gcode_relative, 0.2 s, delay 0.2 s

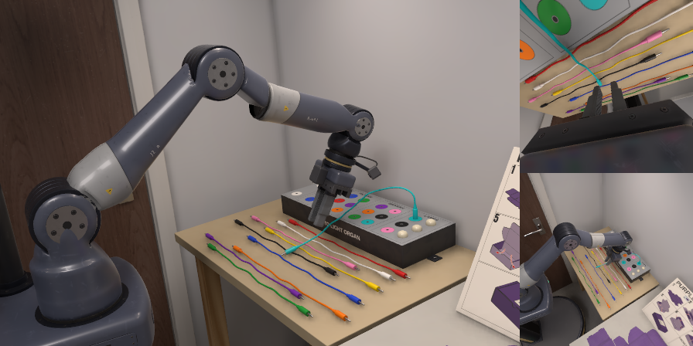R 571 48 82, -44 6 -90, -7 -100 -4, 19. Base. Camera 61 -956 554, 34 89 -30, 91 -39 -11

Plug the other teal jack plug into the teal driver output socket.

G91 G1 X-11.3 Y10.0 Z-18.6 A0.1 B2.0 C-0.8 S19.1
